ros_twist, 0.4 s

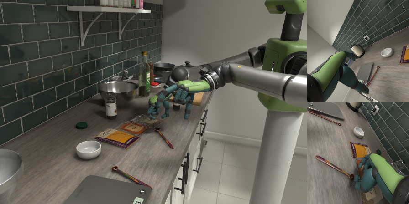R 591 153 67, 0 0 -100, 87 50 0, 14, tips 17 26 106, 17 67 108, 6 44 74, -10 40 66, -21 39 60. L 519 395 217, 42 26 -87, -79 -36 -49, 96, tips 16 12 123, 24 -106 124, 7 -106 125, -10 -40 66, -22 -39 59. Camera 493 1142 515, 11 -93 -34, -99 -13 2

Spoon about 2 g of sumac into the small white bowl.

right_twist: {linear: {x: -0.062, y: 0.103, z: -0.089}, angular: {x: 0.00, y: 0.00, z: 0.02}}
right_gripper: {position: 0.014}
right_thumb: {thumb_x: 0.000, thumb_y: 0.000, thumb_z: 0.000}
right_index: {index_x: 0.000, index_y: 0.000, index_z: 0.000}
right_middle: {middle_x: 0.000, middle_y: 0.000, middle_z: 0.000}
right_ring: {ring_x: 0.000, ring_y: 0.000, ring_z: 0.000}
right_little: {little_x: 0.000, little_y: 0.000, little_z: 0.000}
left_twist: {linear: {x: 0.000, y: 0.000, z: 0.000}, angular: {x: 0.00, y: 0.00, z: 0.00}}
left_gripper: {position: 0.096}
left_thumb: {thumb_x: 0.000, thumb_y: 0.000, thumb_z: 0.000}
left_index: {index_x: 0.000, index_y: 0.000, index_z: 0.000}
left_middle: {middle_x: 0.000, middle_y: 0.000, middle_z: 0.000}
left_ring: {ring_x: 0.000, ring_y: 0.000, ring_z: 0.000}
left_little: {little_x: 0.000, little_y: 0.000, little_z: 0.000}
